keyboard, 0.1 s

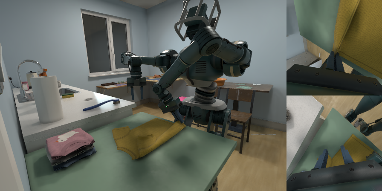R -45 198 809, 0 100 0, 100 0 7, 41. L 182 305 683, 50 85 -17, -61 48 63, 3. Base. Camera 1182, -1 23 97, 100 5 0

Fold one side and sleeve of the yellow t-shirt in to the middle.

L> a1 f3 w2 k2 l2 z2
